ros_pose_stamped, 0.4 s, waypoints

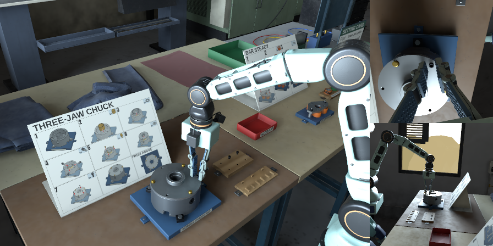R 485 56 125, -1 1 -100, -100 -8 1, 18. Camera 69 690 805, 50 -67 -55, -79 -61 3
pose: {position: {x: 0.4853, y: 0.0558, z: 0.1251}, orientation: {x: -0.736, y: 0.677, z: 0.005, w: 0.001}}
gripper: {position: 0.0180}

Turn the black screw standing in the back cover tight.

pose: {position: {x: 0.4850, y: 0.0555, z: 0.1251}, orientation: {x: -0.908, y: 0.419, z: 0.005, w: 0.002}}
gripper: {position: 0.0001}
